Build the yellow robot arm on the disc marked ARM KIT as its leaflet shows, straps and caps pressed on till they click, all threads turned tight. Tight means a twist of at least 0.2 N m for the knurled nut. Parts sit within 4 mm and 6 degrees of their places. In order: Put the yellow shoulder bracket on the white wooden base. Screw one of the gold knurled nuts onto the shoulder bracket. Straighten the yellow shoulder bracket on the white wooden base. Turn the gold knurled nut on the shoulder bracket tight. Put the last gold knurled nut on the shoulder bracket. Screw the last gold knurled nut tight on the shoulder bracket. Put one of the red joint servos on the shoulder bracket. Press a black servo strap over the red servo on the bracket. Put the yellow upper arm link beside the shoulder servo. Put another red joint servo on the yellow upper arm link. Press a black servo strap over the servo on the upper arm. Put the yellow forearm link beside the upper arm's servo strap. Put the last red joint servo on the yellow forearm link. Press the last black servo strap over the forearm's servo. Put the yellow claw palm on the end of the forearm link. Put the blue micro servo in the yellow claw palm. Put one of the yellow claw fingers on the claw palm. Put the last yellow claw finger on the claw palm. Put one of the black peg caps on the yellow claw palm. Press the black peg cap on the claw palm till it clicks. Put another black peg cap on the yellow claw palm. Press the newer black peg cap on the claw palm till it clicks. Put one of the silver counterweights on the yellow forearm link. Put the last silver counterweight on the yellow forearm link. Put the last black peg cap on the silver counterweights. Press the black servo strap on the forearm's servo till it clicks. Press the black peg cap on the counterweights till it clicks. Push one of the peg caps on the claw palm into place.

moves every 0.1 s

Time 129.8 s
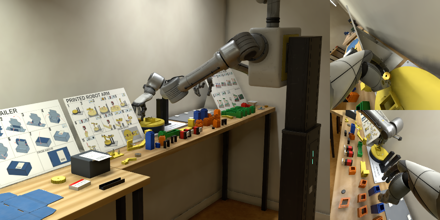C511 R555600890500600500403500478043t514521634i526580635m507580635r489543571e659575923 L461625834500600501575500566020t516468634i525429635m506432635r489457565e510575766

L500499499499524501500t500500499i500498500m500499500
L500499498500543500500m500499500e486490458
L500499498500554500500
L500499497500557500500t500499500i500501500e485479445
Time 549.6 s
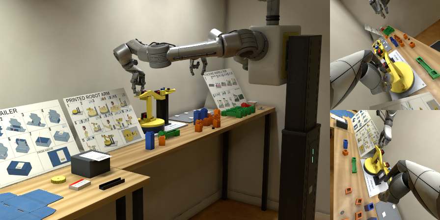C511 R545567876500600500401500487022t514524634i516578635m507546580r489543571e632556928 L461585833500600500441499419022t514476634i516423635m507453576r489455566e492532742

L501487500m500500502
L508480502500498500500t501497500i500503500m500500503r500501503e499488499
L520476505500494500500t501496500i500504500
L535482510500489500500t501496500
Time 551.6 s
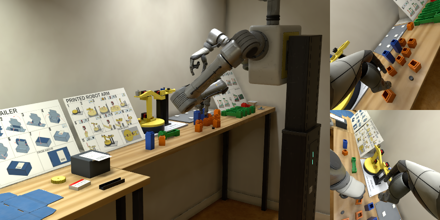C511 R545567876500600500401500488022t514524634i516578635m507546580r489543571e632555928 L555623862501600500546500411016t515472634i516427636m507453580r489457572e522589763

L537524511500488501500e536524525
L527521507500491501500e526516517
L516518503500495501500
L508515500500497500500
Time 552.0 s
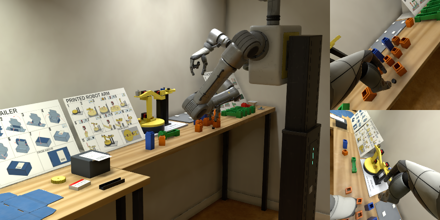C511 R545567876500600500401500488022t514524634i516578635m507546580r489543571e632556928 L567633865500600500558500418016t515472634i516427636m507453580r489457572e535597770

L503511499500499500500
L501509499
L500506499
L500503499
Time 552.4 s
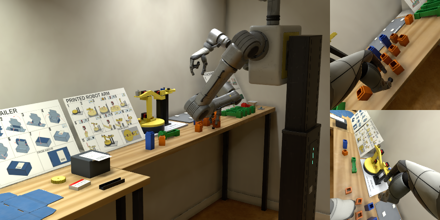C511 R545567876500600500401500488022t514524634i516578635m507546580r489543571e632556928 L568637866500600500559500419016t515472634i516427636m507453580r489457572e537598770

L500501498
hold
L500500499
hold
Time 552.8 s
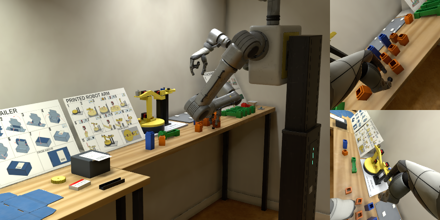C511 R545567876500600500401500488022t514524634i516578635m507546580r489543571e632556928 L567638865500600500559500419016t515472634i516427636m507453580r489457572e537598769

L500499499
hold
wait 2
L499499498
L499500497
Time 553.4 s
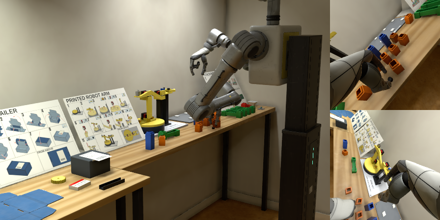C511 R545567876500600500401500488022t514524634i516578635m507546580r489543571e632556928 L567638865500600500559500419016t515472634i516427636m507453580r489457572e537598769

hold
hold
hold
L500504498
L500509497501499500500
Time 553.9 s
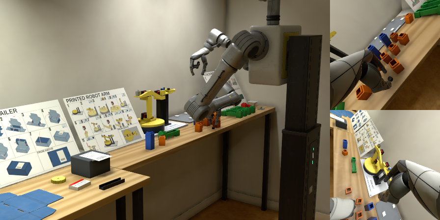C511 R545567876500600500401500488022t514524634i516578635m507546580r489543571e632556928 L567639865500600500558500419016t515472634i516427636m507453580r489457572e537599769

L500510498
L500509498
L500506499
L500503499t501497500i500503500
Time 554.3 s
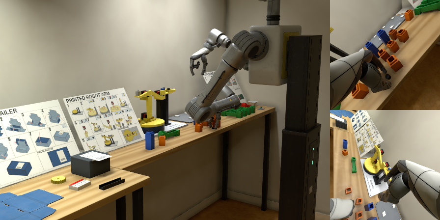C511 R545567876500600500401500488022t514524634i516578635m507546580r489543571e632556928 L567643865500600500559500419016t515472634i516427636m507453580r489457572e538600767

L501502499t501494500i500506500
Lt501494500i500506500e497497501
Lt501495500i501507500
Lt501496500i501508500
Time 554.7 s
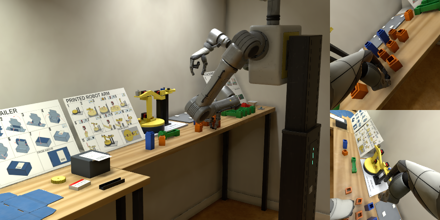C511 R545567876500600500401500488022t514524634i516578635m507546580r489543571e632555928 L567643865500600501559501419006t516466634i517433636m507453580r489457572e537599767

Lt501496500i501508499
Lt500499500i500504499
Lt500493498i501509497m500500499r500500499
Lt501486495i502515495m500500497r500500497
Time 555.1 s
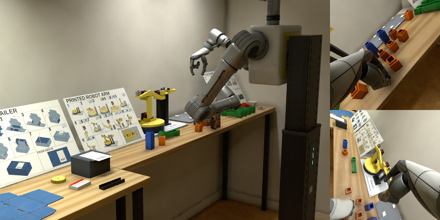C511 R545567876500600500401500488022t514524634i516578635m507546580r489543571e632556928 L567643865500600501559501419004t516465635i517436636m507453580r489456571e537599767

Lt502481493i503519493m500500496r500500497
Lt501483494r500500497
L500499498t501483494m500500497r500500497
L500492499t501483495m500500497r500500497
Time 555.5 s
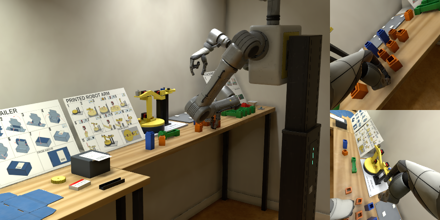C511 R545567876500600500401500488022t514524634i516578635m507546580r489543571e632556928 L567643865500600501559501419002t516463634i517437636m507453576r489456567e537599767

L499482499t501483494m500500497r500500497
L494471497t501483494m500500497r500499497
L484464494500501500500t501482494m500500497r500499497
L469462489500502500500t501483494m500500497r500499497e471481492
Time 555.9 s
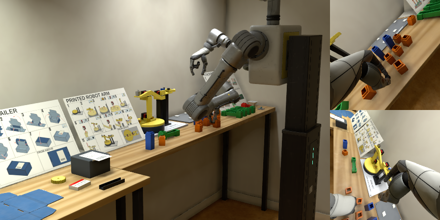C511 R545567876500600500401500488022t514524634i516578635m507546580r489543571e632556928 L564632864500600501559501419002t516463634i517437636m507453572r489456563e534597767

L457464485499502500500t501483494m500500497e463475483
L450465483499503500500t501483494m500499497r500499498e463473478
L448465483500503499500t501483494e465471474
L448464483500503500500t501483494r500498499e466469473
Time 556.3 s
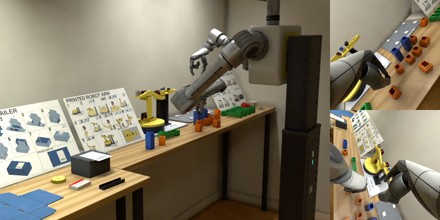C511 R545567876500600500401500488022t514524634i516578635m507546580r489543571e632556928 L543617857500600500555500417003t516463634i517437636m507452568r489454560e518586758

L449465483500503500500t501483494e469466473
L449465483500503500500t501483494
L449465483500503500500t501483494
L449466482500503500500t501483494
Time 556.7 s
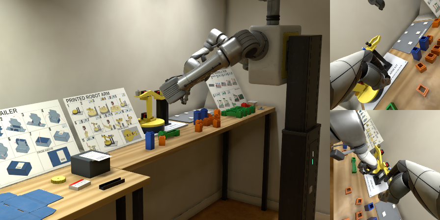C511 R545567876500600500401500488022t514524634i516578635m507546580r489543571e633556928 L520602850500600500551500414003t516463634i517437636m507452568r489453560e506571746

L449465483500503500500t501483494
L449465483500503500500t501483494
L449465483500502500500t501483494
L449466483500502500500t501483494
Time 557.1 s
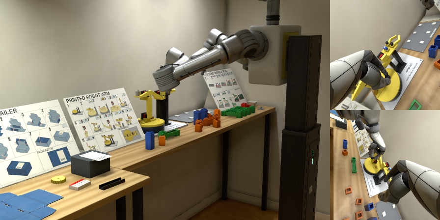C511 R545567876500600500401500488022t514524634i516578635m507546580r489543571e632556928 L498588843501600500547500412003t516463634i517437636m507452568r489453560e499555734

L448467483500503500500t501483494
L448474483500503500500t501483494
L450481483500503500500t501483494
L456488485500503500500t501483494
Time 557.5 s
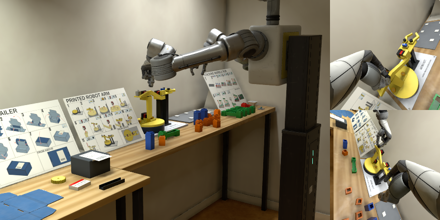C511 R545567876500600500401500488022t514524634i516578635m507546580r489543571e632556928 L475577836501600500543499410003t516463634i517437636m507452568r489453560e496543727

L463493488t501483494e498487495
L473499490500501501500t501483494
L483502493t501483494
L492506496t501483494
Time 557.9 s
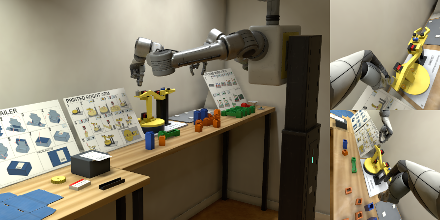C511 R545567876500600500401500488022t514524634i516578635m507546580r489543571e632556928 L462576832501600500541499409003t516463634i517437636m507452568r489453560e495539725

L498508499t501483494
L501507500t501483494
L502504500t501483494
L502502500t501483494
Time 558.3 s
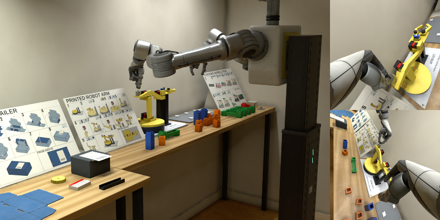C511 R545567876500600500401500488022t514524634i516578635m507546580r489543571e632556928 L461579832501600500541499409003t516463634i517437636m507452568r489453560e496540725

L502501500t501483494
Lt501483494
Lt501483494
Lt501483494
Lt501483494
Lt501483494
Lt501483494
Lt501483494
L502499501t501483494
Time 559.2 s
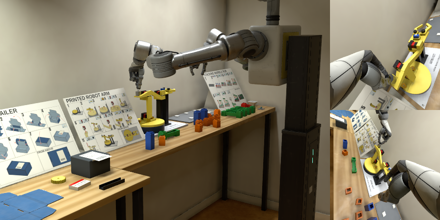C511 R545567876500600500401500488022t514524634i516578635m507546580r489543571e632556928 L461579832501600500541499409003t516463634i517437636m507452568r489453560e496541725

Lt501483494
Lt501483494
Lt501483494
Lt501483494
L500499500502500499500t501483494
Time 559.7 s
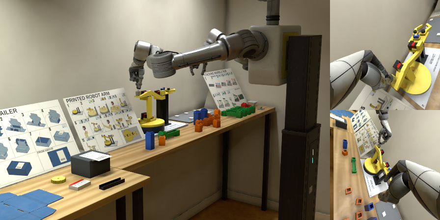C511 R545567876500600500401500488022t514524634i516578635m507546580r489543571e632556928 L461579832501600500541500409003t516463634i517437636m507452568r489453560e496541725

L499499501504500496500t501483494
L498500501504500496500t501483494
L499502500t501483494
L501503500500500499500t501483494
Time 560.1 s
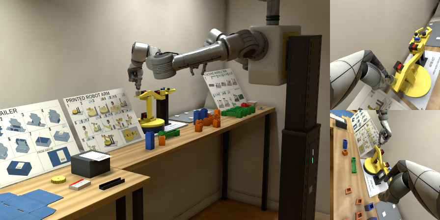C511 R545567876500600500401500488022t514524634i516578635m507546580r489543571e632556928 L460580833505600504541502409003t516463634i517437636m507452568r489453560e496542724

L502502500t501483494
L502502500t501483494
L502503500t501483494
L502502500t501483494
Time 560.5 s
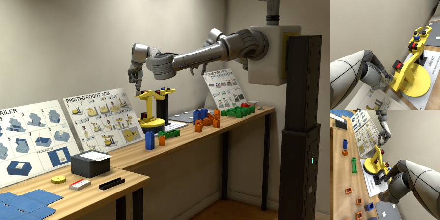C511 R545567876500600500401500488022t514524634i516578635m507546580r489543571e632556928 L461582833505600504541501409003t516463634i517437636m507452568r489453560e496543724

Lt501483494
Lt501483494
Lt501483494
L501499500t501483494
R497501500t500503500i500497500 Lt501483494
